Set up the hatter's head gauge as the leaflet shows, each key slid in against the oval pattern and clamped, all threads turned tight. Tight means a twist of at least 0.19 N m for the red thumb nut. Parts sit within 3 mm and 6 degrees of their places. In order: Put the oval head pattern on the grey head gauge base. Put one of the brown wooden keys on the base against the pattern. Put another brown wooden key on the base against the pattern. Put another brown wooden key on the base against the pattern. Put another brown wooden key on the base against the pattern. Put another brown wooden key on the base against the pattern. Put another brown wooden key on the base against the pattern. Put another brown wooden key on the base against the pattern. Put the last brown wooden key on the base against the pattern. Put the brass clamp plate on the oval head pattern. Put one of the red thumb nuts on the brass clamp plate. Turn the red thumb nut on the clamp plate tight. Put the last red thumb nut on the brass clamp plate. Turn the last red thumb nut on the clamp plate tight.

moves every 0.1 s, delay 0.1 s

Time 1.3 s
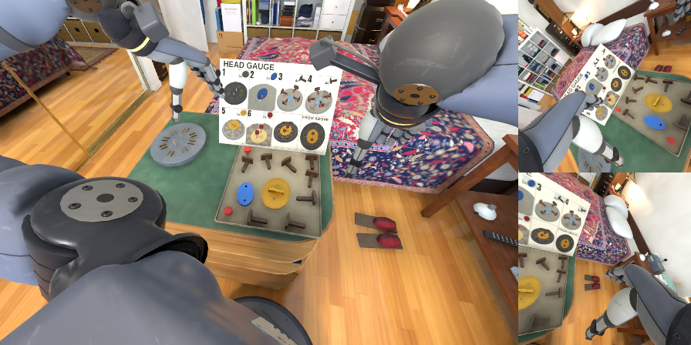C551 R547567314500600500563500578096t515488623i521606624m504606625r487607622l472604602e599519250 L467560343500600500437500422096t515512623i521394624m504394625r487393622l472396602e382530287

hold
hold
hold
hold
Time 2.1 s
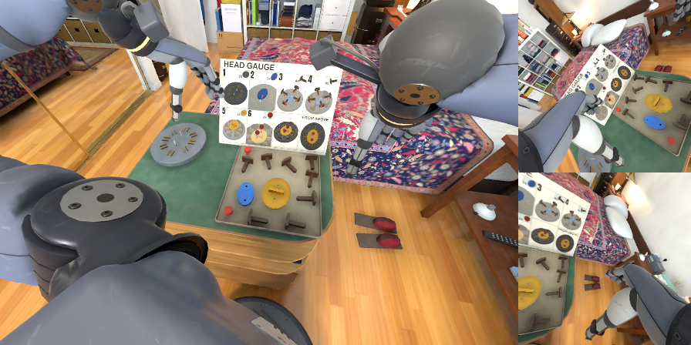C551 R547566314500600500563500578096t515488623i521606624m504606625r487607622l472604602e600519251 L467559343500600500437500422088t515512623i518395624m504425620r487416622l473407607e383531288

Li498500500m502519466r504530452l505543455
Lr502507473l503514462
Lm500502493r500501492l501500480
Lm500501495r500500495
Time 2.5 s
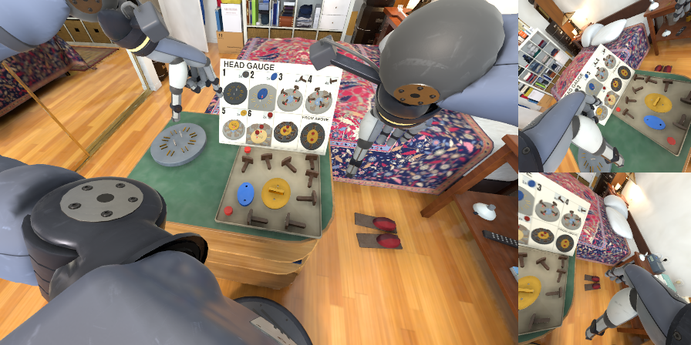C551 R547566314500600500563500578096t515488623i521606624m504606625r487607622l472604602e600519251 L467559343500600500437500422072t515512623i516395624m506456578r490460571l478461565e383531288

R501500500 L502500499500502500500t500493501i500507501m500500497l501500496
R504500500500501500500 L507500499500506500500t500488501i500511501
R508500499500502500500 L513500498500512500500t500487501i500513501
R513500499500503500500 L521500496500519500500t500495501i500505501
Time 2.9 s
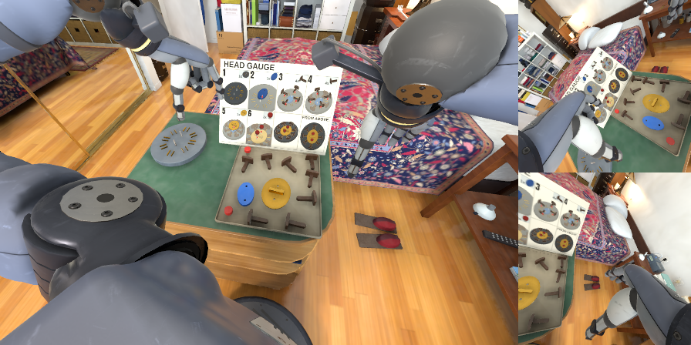C551 R549566315500600500564500577096t515488623i521606624m504606625r487607622l472604602e600519251 L469559343500600500432500427058t515503624i516404625m506456575r490460567l479461559e383531290

R518500499500504500500 L528501494500525500500t500483501i500518501m500500498r500499498l500500499
R524500499500506500500 L532502494500529500500t500497500i500502500m500500499r500499499l500501500
R529500497500507500500 L532511494499529500500t500485500i500514500m500500498r500499498l500500499
R533500496500508500500 L527529495499525500500t500504499i500495499m500500501r500500501l500500501
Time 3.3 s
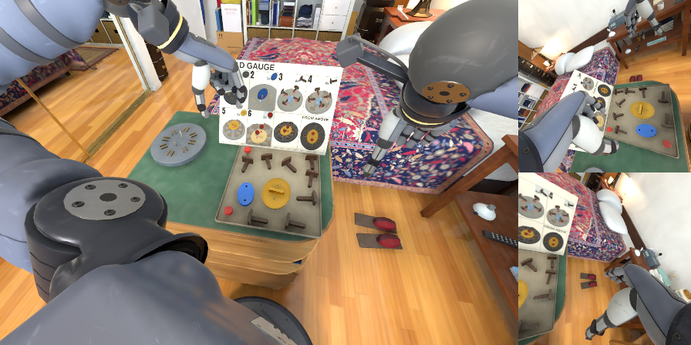C551 R557566314500600500569500572096t515488623i521606624m504606625r487607622l472604602e604520247 L482560341500600500409500458042t515492625i515415626m506456573r490460566l479461559e387538305

R536501494500509500500 L519545496500518500500
R538500491500510500500 L509554497
R540499489500510500500 L502559498
R542499488500511500500 L499562499
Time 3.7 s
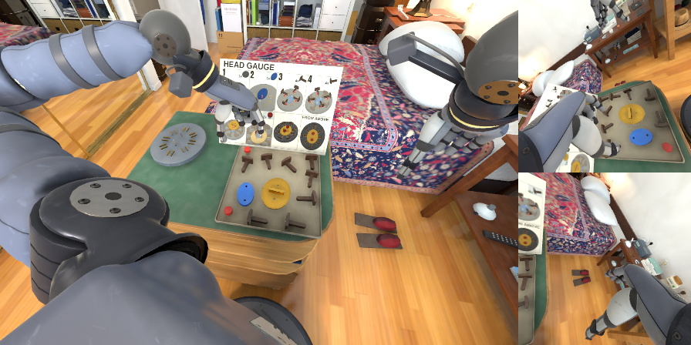C551 R573566311500600500579500562096t515488623i521606624m504606625r487607622l472604602e610522240 L489581339499600500402499479045t515495624i515412625m506456574r490460566l479461560e390541312

R543500487500511500500 L499562500
R542500485500511499500 L499562500
R541500483499511499500 L499559500
R538500482500510500500 L499552500
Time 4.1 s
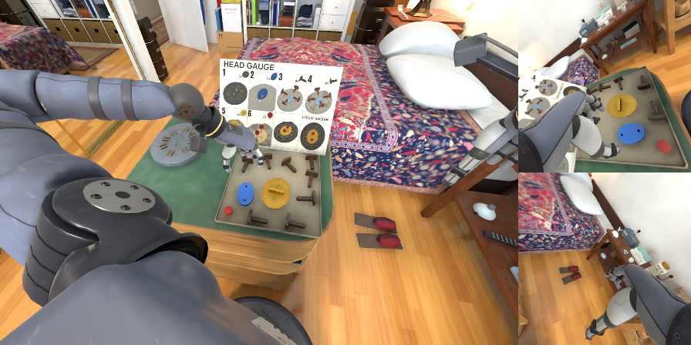C551 R592566305500600500588500548096t515488623i521606624m504606625r487607622l472604602e617524229 L488608339499600499402499478046t515495624i515412625m506456574r490460566l479461560e391540312

R536500481500510500500 L499542499
R533500481500510500500 L500529499
R530500482500509499500 L500517500
R526500483500507499500 L500509500
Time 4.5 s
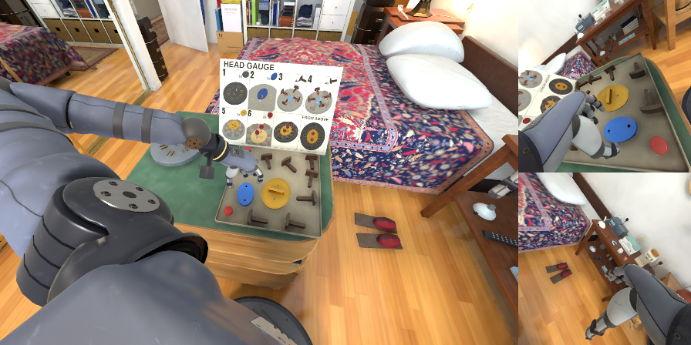C551 R608566297499600500594500534096t515488623i521606624m504606625r487607622l472604602e622526219 L488624339500600500402500478046t515495624i515412625m506456574r490460566l479461560e393545317

R521500485499506500500 L499504500
R517499488499505500500
R513499491500504500500
R508500494500503500500 L500500500500501500500
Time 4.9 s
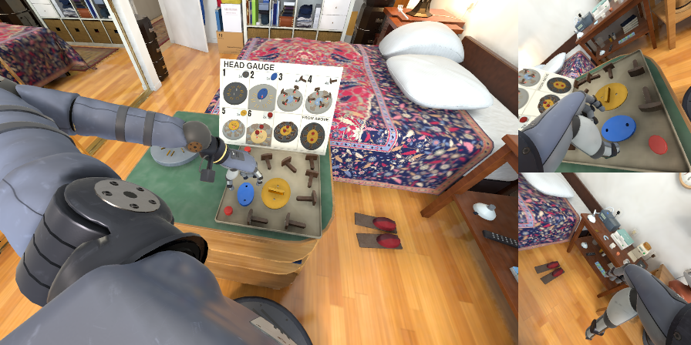C551 R617566292500600500597500526096t515488623i521606624m504606625r487607622l472604602e624528212 L488626339500600500402500478046t515495624i515412625m506456574r490460566l479461560e394545318

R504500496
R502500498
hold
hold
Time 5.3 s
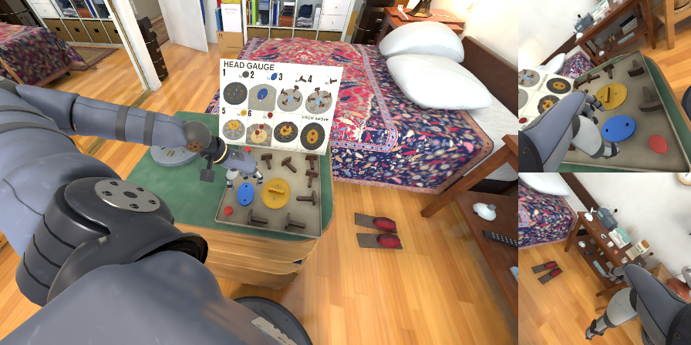C551 R618566290500600499597500524096t515488623i521606624m504606625r487607622l472604602e625528210 L488626339500600500402500479046t515495624i515412625m506456574r490460566l479461560e394546318

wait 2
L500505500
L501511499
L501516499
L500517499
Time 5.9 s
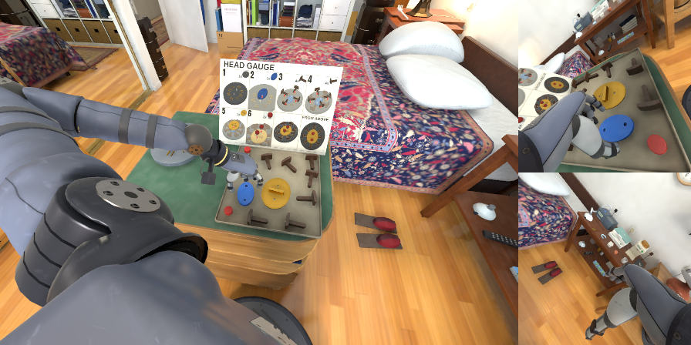C551 R618566290500600499597500524096t515488623i521606624m504606625r487607622l472604602e625528210 L488629339500600500402500479046t515495624i515412625m506456574r490460566l479461560e394547319

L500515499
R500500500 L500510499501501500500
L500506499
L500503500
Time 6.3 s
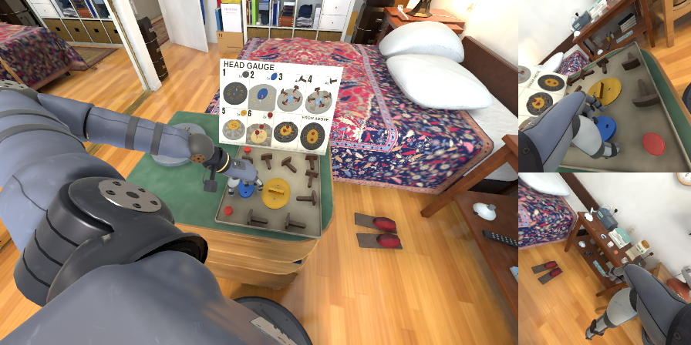C551 R618566290500600499597500524096t515488623i521606624m504606625r487607622l472604602e625528210 L488635339500600500402500480046t515495624i515412625m506456574r490460566l479461560e396550320

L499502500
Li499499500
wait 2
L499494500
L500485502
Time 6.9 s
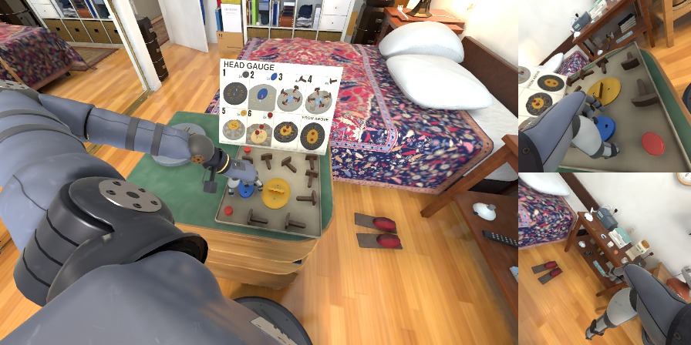C551 R618566290500600499597500524096t515488623i521606624m504606625r487607622l472604602e625528210 L488635339500600501402500480046t515495624i515412625m506456574r490460566l479461560e396550321

L501476507
L501474512
L500483514
L500495515
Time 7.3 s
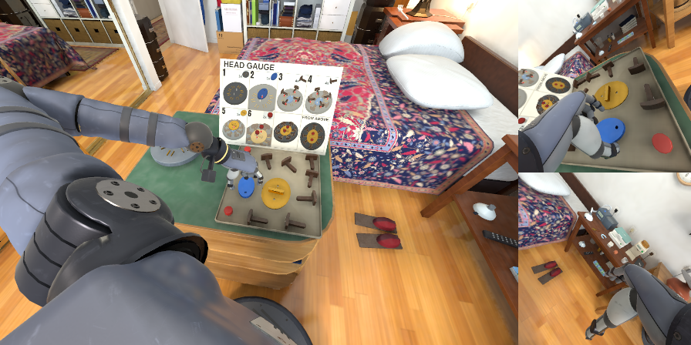C551 R618566290500600499597500524096t515488623i521606624m504606625r487607622l472604602e625528210 L488627342500600501402500480046t515495624i515411625m506456574r490460566l479461560e394546319

L501500511
L500500506
hold
hold
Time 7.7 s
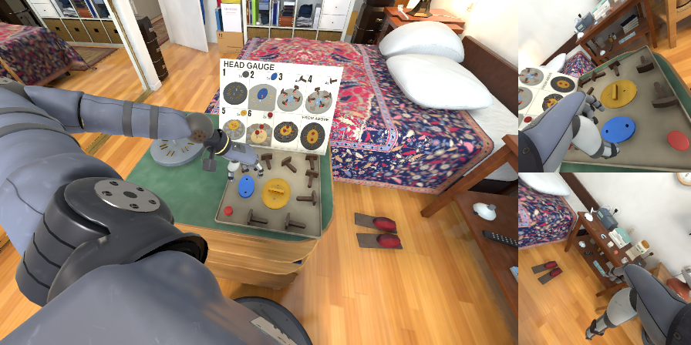C551 R618566290500600499597500524096t515488623i521606624m504606625r487607622l472604602e625528210 L489625346500600500402500480046t515495624i515411625m506456574r490460566l479461560e395547319

hold
hold
hold
L500506500
L500513500
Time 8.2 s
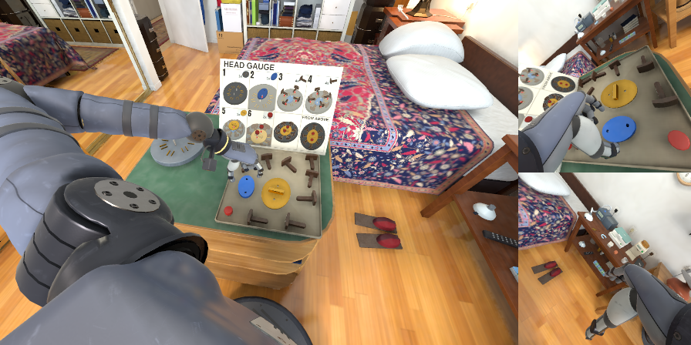C551 R618566290500600499597500524096t515488623i521606624m504606625r487607622l472604602e625528210 L488625346500600501402500480046t515495624i515411625m506456574r490460566l479461560e395547319

L500517500
L500519499
L500516499499501499500
L500512500
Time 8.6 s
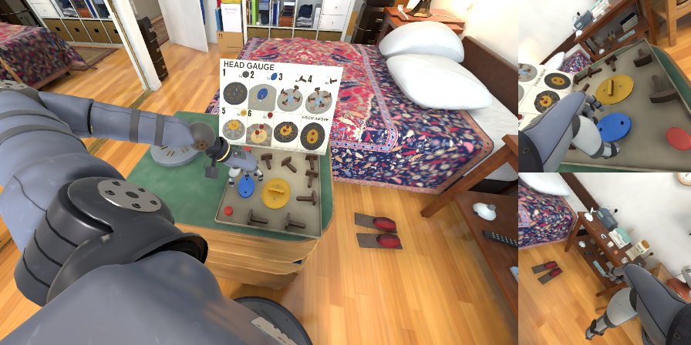C551 R618566290500600499597500524096t515488623i521606624m504606625r487607622l472604602e625528210 L488633346500600500402500480046t515495624i515411625m506456574r490460566l479461560e396550321

L500507500500500500500
L500504499
L500502500
Lt500499500
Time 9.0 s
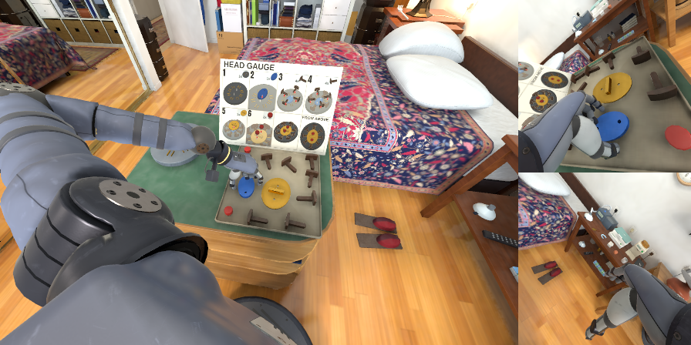C551 R618566290500600500597500524096t515488623i521606624m504606625r487607622l472604602e625528210 L489635346500600500402500480047t515495624i514412625m506456574r490460566l479461560e397552322

Li501500500
hold
Lt500495500i500505500
Li500506500
L500502500500499500500
L499502500t500495500i500506500
Lt500495500i500506500
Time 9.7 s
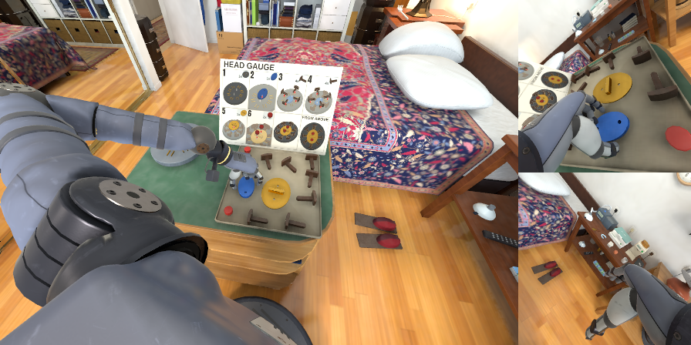C551 R618566290500600499597500524096t515488623i521606624m504606625r487607622l472604602e625528210 L489635346501600500402501480043t515494624i515415625m506456574r490460566l479461560e397552322

Lt500495500
Lt501495500i501506500
Lt501495500
Lt501495500i501505500
Lt500495500i500505500
hold
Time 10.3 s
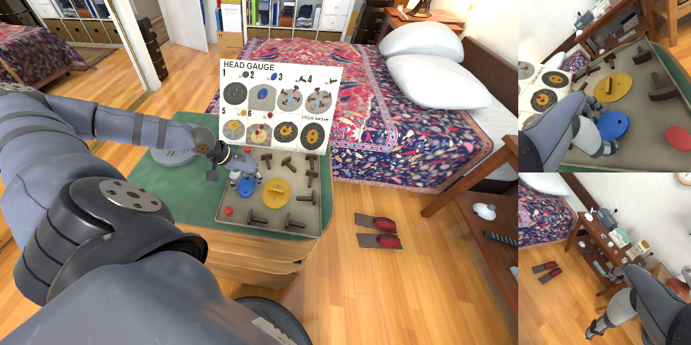C551 R618566290500600499597500524096t515488623i521606624m504606625r487607622l472604602e625528210 L489635346501600500402501479037t515490624i515420625m506456574r490460566l479461560e397552322

Lt500495500i500505500
Lt500495500
L500501500t501496500i501503500r500500499
L499499500t501491499i502509499m500500498r500500498l500500498
L499493500t501486499i502514498m500500497r500500497
L500484500500501500500t500486499i501515498m500500497r500500497l501500497
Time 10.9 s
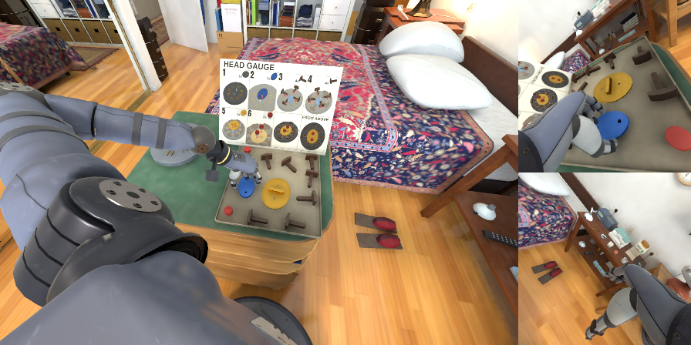C551 R618566290500600499597500524096t515488623i521606624m504606625r487607622l472604602e625528210 L488635346500600500402500479033t515487624i515422625m506456573r490460565l479461559e396551321

L500469500t500485499i501515498m500500497r500500497
L497458502m500500497r500500497l501499497
L484459512500501501500t501485498m500500497r500500497e489480483
L469467524500502501500m500500497r500500497l500500498e486481478
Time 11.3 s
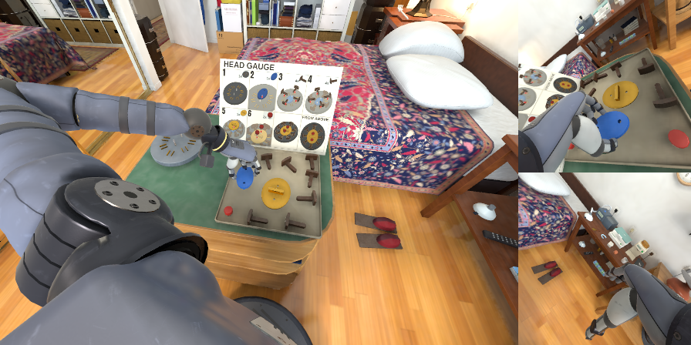C551 R618566290500600499597500524096t515488623i521606624m504606625r487607622l472604602e624528210 L487621347500600500402500480032t515487625i515423625m506456569r490460561l479460555e394546318

L458480533500502500500m500500497r500500497l500500498
L453492536499502499500
L452498538499502500500m500500497r500499498l500499498
L452500538500503500500
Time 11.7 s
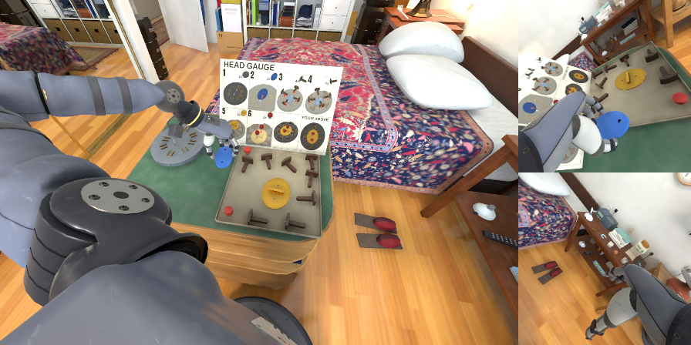C551 R618566290500600499597500524096t515488623i521606624m504606625r487607622l472604602e625528210 L468613361500600500401500483032t515486624i515423625m506456566r490460558l479460553e390539310

L452501537
L452501537500502500500m500499498r499499499l500499499
L452500538500503501500
L452500538501503501500
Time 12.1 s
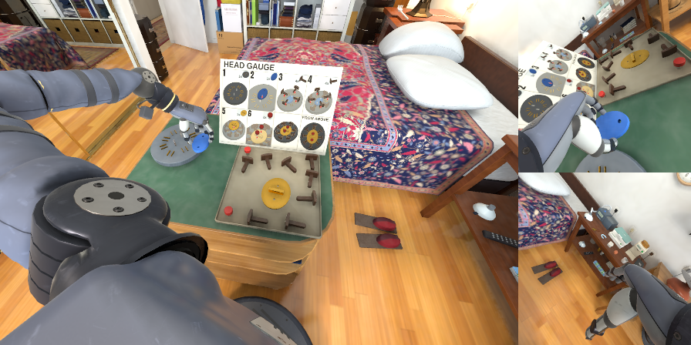C551 R618566290500600500597500524096t515488623i521606624m504606625r487607622l472604602e625528210 L447613378501600499401501487032t515486624i515423625m506456563r490459557l478459552e389542310

L452502538501502501500r500499499
L453504536500502501500
L460511531
L469518525500501501500
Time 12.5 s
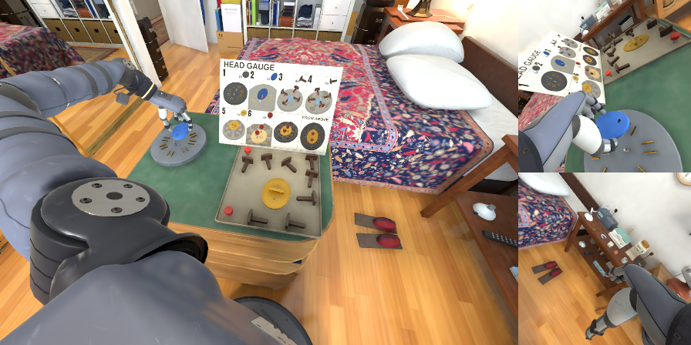C551 R618566290500600500597500524096t515488623i521606624m504606625r487607622l472604602e625528210 L426615393501600500400501490033t515486624i515423625m506455562r490458556l478458551e393548317

L481519515
L492516506
L498510501
L499505500
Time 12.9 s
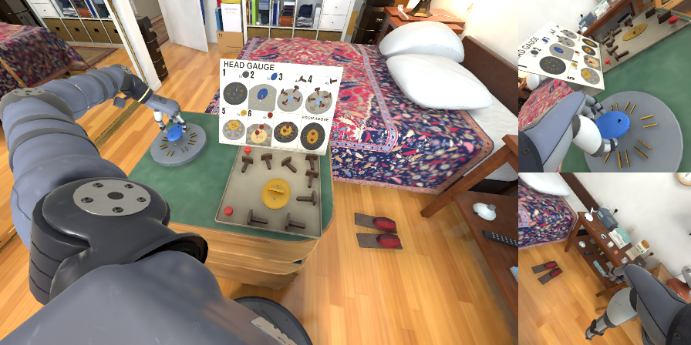C551 R618567290500600499597500524096t515488623i521606624m504606625r487607622l472604602e625528210 L419622398500600500400500491033t515486624i515423625m506455562r490458556l478458551e399555325

hold
L500501500
hold
hold
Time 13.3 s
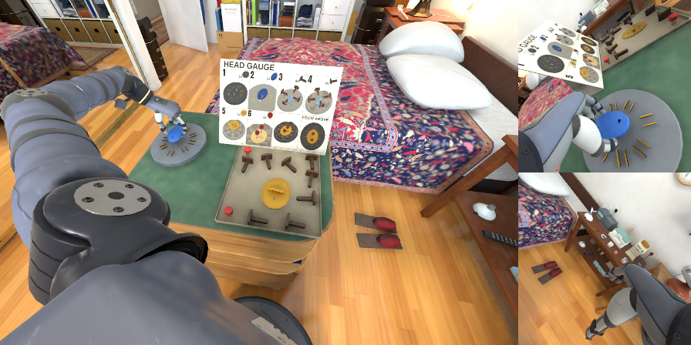C551 R618567290500600499597500524096t515488623i521606624m504606625r487607622l472604602e625528210 L419623399500600500400500491033t515486624i515423625m506455562r490458556l478458551e400556325

hold
L500500500500501500500
hold
L501501500500501500500
L501501499500502500500
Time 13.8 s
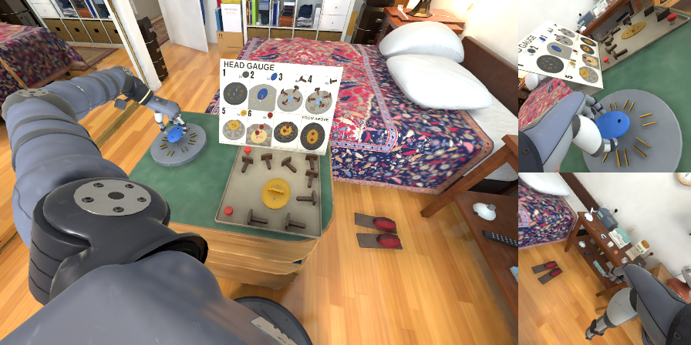C551 R618567290500600499597500524096t515488623i521606624m504606625r487607622l472604602e625528210 L419623399500600500400500492033t515486624i515423625m506455562r490458556l478458551e400556325

L501502499
hold
L500502500
L500503500
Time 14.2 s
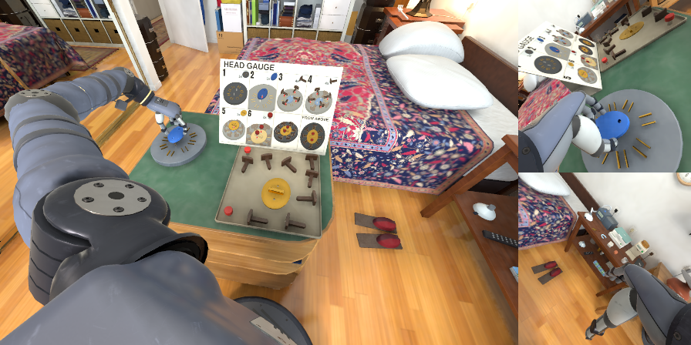C551 R618567290500600499597500524096t515488623i521606624m504606625r487607622l472604602e625528210 L419624398500600500400500494033t515486624i515423625m506455562r490458556l478458551e400557326

L500504500
L500504500
L500504500
L500505500
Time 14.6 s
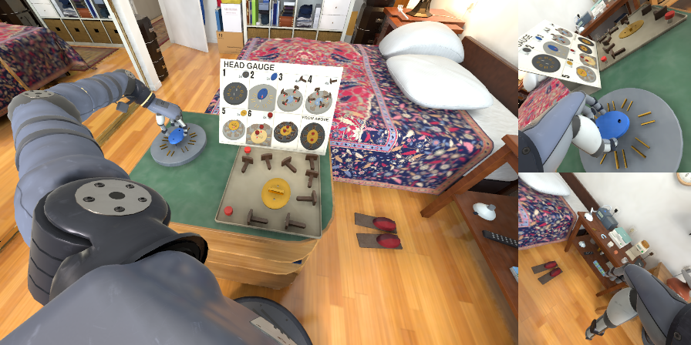C551 R618567290500600499597500524096t515488623i521606624m504606625r487607622l472604602e625528210 L419626399500600500400500493033t515486624i515423625m506455562r490458556l478458551e401557326

L500506500
L500506499
L500505499500501500500
L500505500
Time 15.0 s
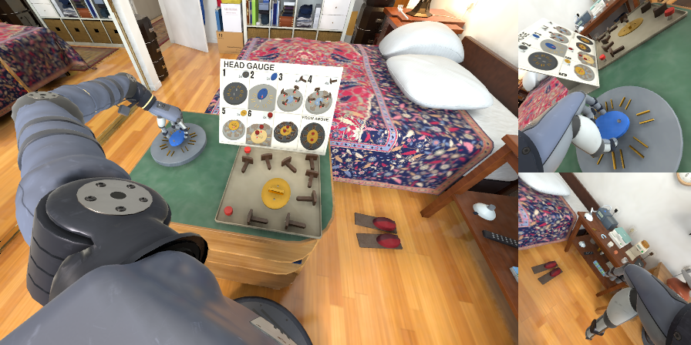C551 R618567290500600499597500524096t515488623i521606624m504606625r487607622l472604602e625528210 L419628398500600500400500494033t515486624i515423625m506455562r490458556l478458551e401558326

L501505500
L500505500
L500505500
L500504500
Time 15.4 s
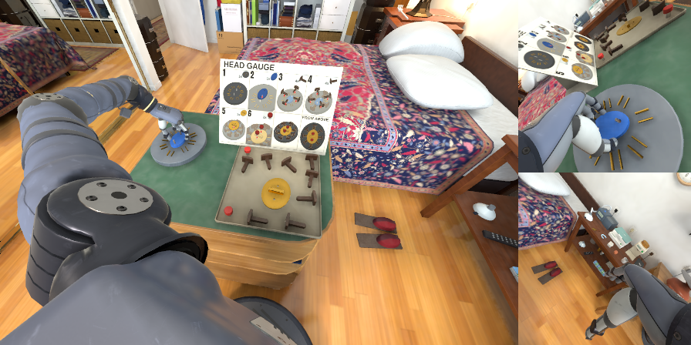C551 R618567290500600499597500524096t515488623i521606624m504606625r487607622l472604602e625528210 L419631399500600500400500494033t515486624i515423625m506455562r490458556l478458551e402559327

L500502500
hold
hold
L500502500500499500500t501493499i501507499
Lt500499500i500500501
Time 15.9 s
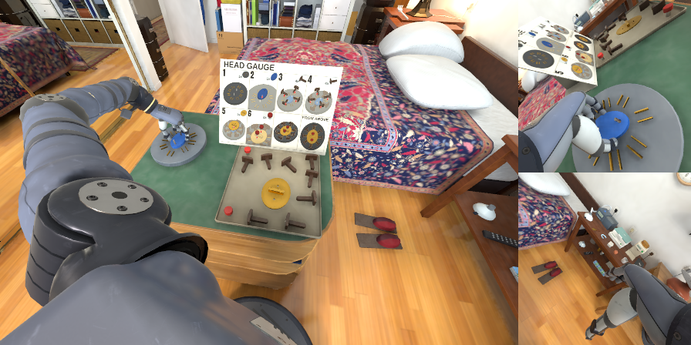C551 R618567290500600499597500524096t515488623i521606624m504606625r487607622l472604602e625528210 L419631399500600500400500494033t515487624i515423625m506455562r490458556l478458551e402560328

Lt500501500i500498500
L500501500500501500500t500502500i500497500
L500500500t500503500i500495500
L501498500t500503500
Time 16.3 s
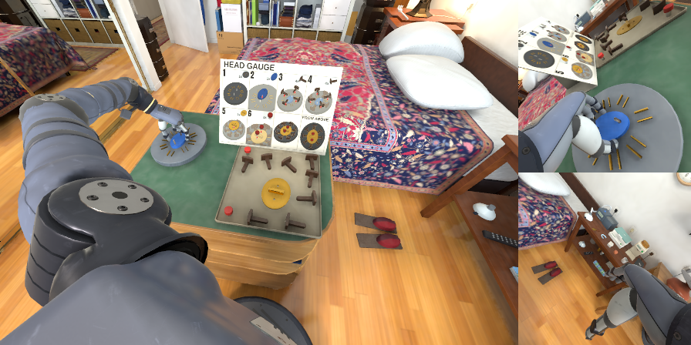C551 R618567290500600499597500524096t515488623i521606624m504606625r487607622l472604602e625528210 L419631399501600500400501494036t515489624i515421625m506455562r490458556l478458551e402560327

L500493500t500503500i500496500
L500485500t500501500i500497500m500500501r500500501l500500501
L502472497500501500500m500501505r500502503l500501503
L506463492500504500500t500499500m500502507r500502506
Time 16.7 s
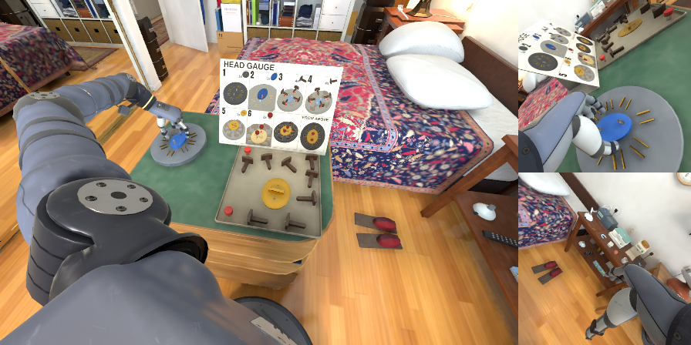C551 R618566290500600499597500524096t515488623i521606624m504606625r487607622l472604602e625528210 L419627398500600500400500495041t515492624i515416626m506455563r490458557l478458552e401558327

L518466480500513500500m500502507r500500504l501503504
L530475466500522500500t500499500m500500506r500500503l501502503
L536486459500526500500m500499505r500500502l500500502
L538495456500528500500r500500502l500500502
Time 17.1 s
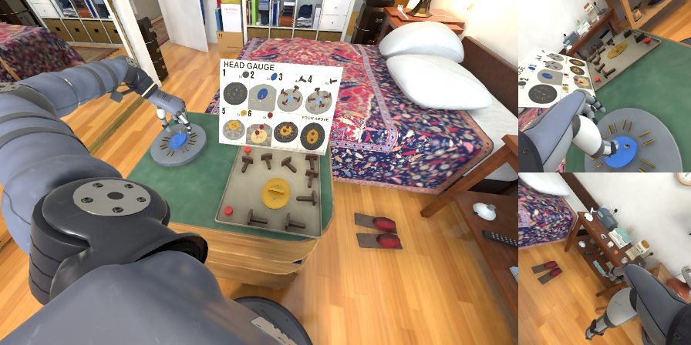C551 R618566290500600499597500524096t515488623i521606624m504606625r487607622l472604602e625528210 L429614388500600501402500518040t515491624i515416626m506457572r490459562l479461556e396551321

L539500455499528499500r500500502
L539501455499528499500r500500502l500500502
L539500455499528500500r500500502l501500502
L539500455499529500500
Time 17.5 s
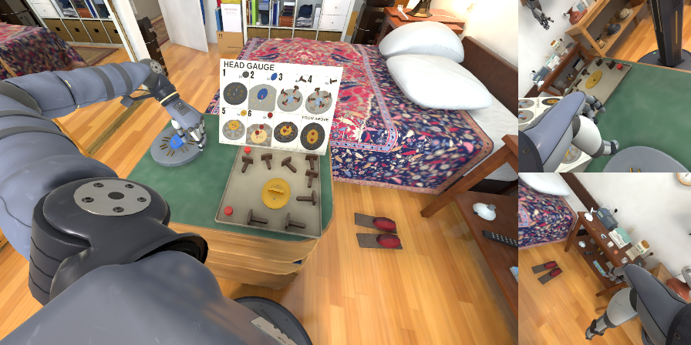C551 R618566290500600499597500524096t515488623i521606624m504606625r487607622l472604602e625528210 L446613369500600501418499557040t515491624i515416626m506456574r490459565l478461558e394548318

L540501455499529499500
L540500455499528499500
L539500455499528500500
L539500456500528500500
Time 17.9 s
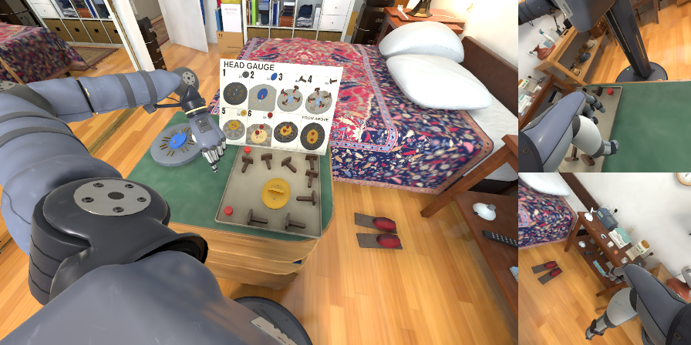C551 R618567290500600499597500524096t515488623i521606624m504606625r487607622l472604602e625528210 L463613349500600500449500586040t515491624i515416626m506456574r490459566l479461559e396551321

L539500456500528500500
L539500456499528500500e529522526
L538503456499528500500
L537507458499526500500
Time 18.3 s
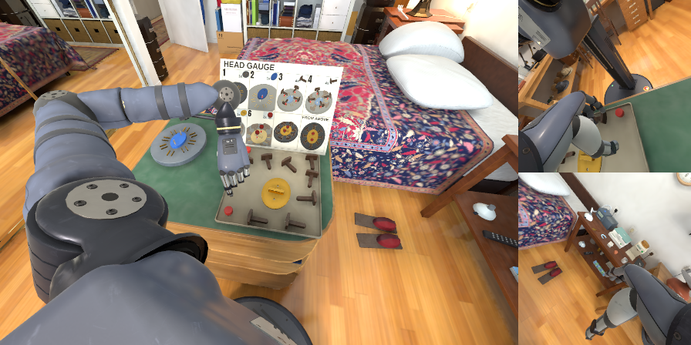C551 R618566290500600499597500524096t515488623i521606624m504606625r487607622l472604602e625528210 L481613330500600501490499599040t515491624i515416626m506456574r490459566l479461559e406560331

L530516466499521500500
L521523476500515499500
L510522487500508499500
L503517495
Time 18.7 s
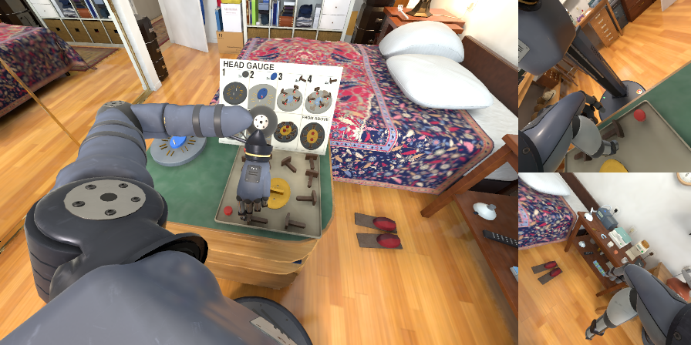C551 R618566290500600499597500524096t515488623i521606624m504606625r487607622l472604602e624528210 L492621317500600501519500598040t515491624i515416626m506456574r490459566l479461559e422570340

L500510499
L500505500
hold
L500500500
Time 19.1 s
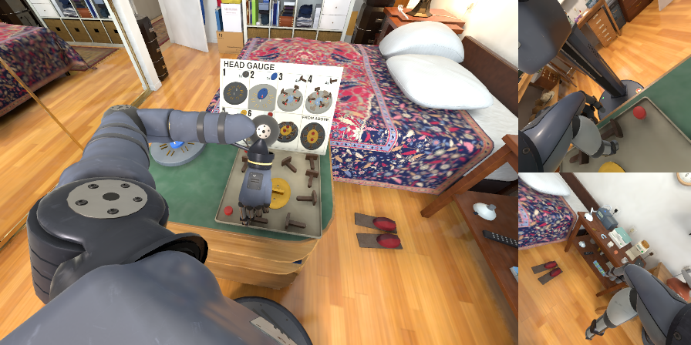C551 R618566290500600499597500524096t515488623i521606624m504606625r487607622l472604602e624528210 L493625316500600500519500598040t515491624i515416626m506456574r490459566l479461559e424573340

hold
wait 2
L500507500t500499500i500501500
L500514500t500494500i500505500m500500499r500500499l500500499
L499517500499501500500t500497500i500503500m500500501r500501500l500500501
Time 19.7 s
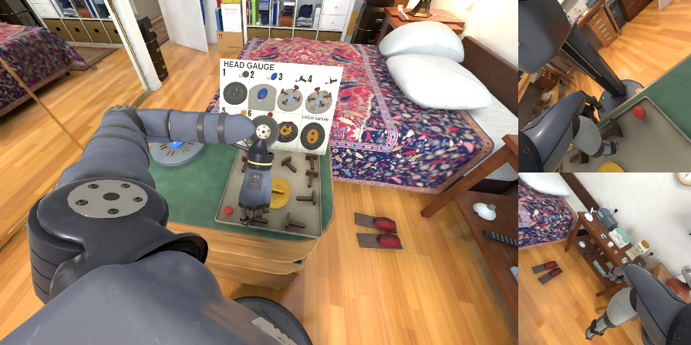C551 R618566290500600499597500524096t515488623i521606624m504606625r487607622l472604602e624528210 L493626317500600500519499598040t515491624i515416626m506456574r490459566l479461559e424573340

L499515500t500496500i500503500m500501500l500499500
L500510500t500491499i500508499m500500498r500500499l500499499
L500505499t500499500i500503500m500500499r500500501l500500499
L500502499i500499500m500500501r500500501l500501501
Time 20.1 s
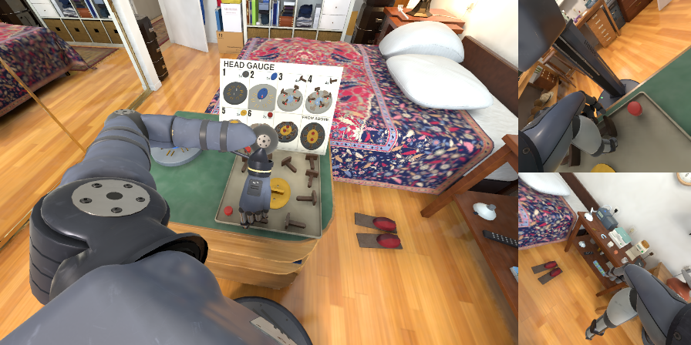C551 R618566290500600499597500524096t515488623i521606624m504606625r487607622l472604602e625528210 L493632316500600499520501598031t515485624i515422625m506457574r490460565l479460559e424575339

Li500496500
hold
hold
Lt500495500i500504500
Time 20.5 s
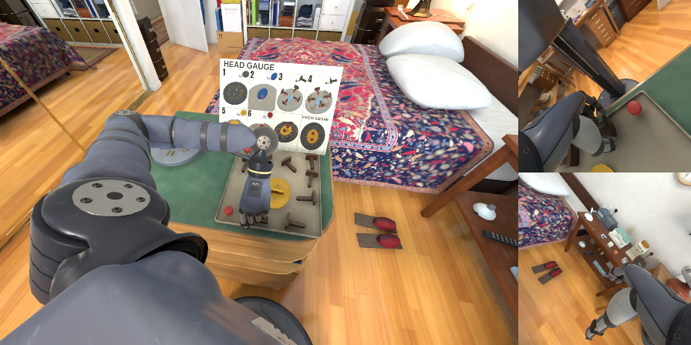C551 R618566290500600499597500524096t515488623i521606624m504606625r487607622l472604602e625528210 L493633316500600500520500598032t515486624i515421625m506457574r490460566l479461560e424576339

L500500500500499500500t500494500i500505500
hold
Lt500496500i500505500
Lt500496500
